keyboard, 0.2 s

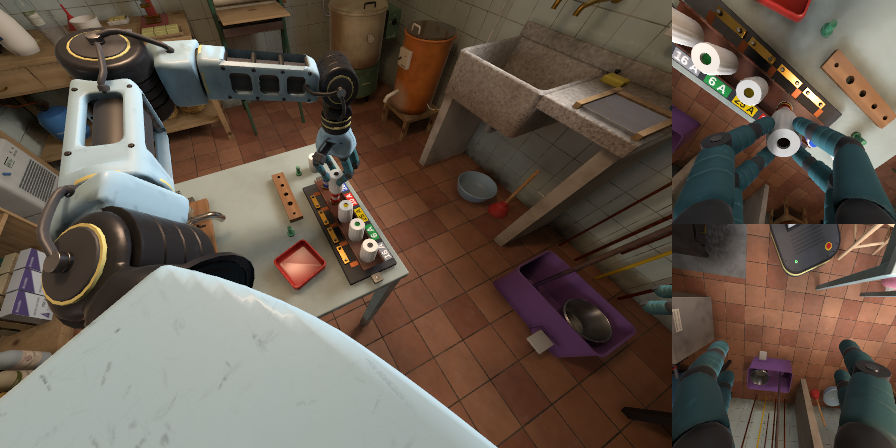R 455 293 20, 0 100 0, -54 0 84, 112, tips 19 -66 131, 19 66 131, -19 66 131, -19 -66 131. L 0 409 414, 0 100 0, -90 0 43, 17, tips 18 16 130, 19 -17 130, -19 -17 130, -19 16 130. Base. Head 35 57. Camera 548, 0 84 54, 100 0 0

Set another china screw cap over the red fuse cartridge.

L> f19 x15
